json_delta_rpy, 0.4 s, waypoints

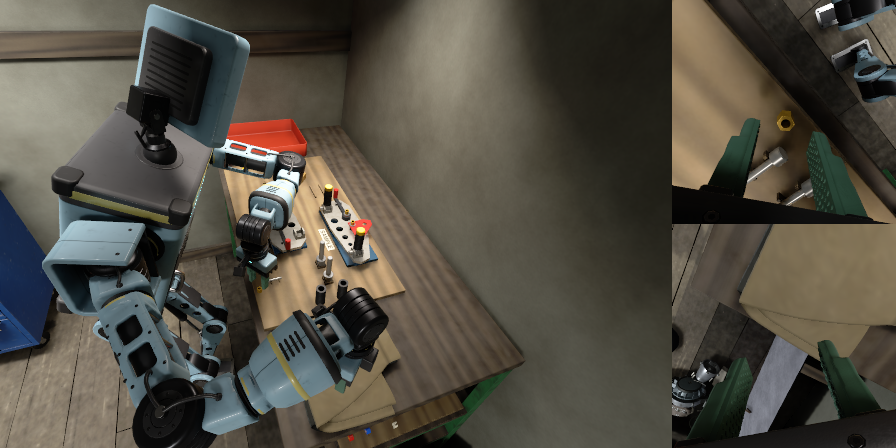R 508 -415 204, 0 0 -100, 52 86 0, 52. L 293 -68 69, 0 0 -100, -80 60 0, 38. Base. Camera 401 -733 903, 11 74 -67, 99 -8 9

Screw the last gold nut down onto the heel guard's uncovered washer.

{"right": {"position": {"x": 0.0, "y": 0.0, "z": -0.1}}, "left": {"position": {"x": 1.4, "y": 2.7, "z": -37.8}, "rotation": {"roll": 0.1, "pitch": 0.0, "yaw": -21.4}}, "base": {"forward": 0.0, "left": 0.2, "turn_left": 0.0}}
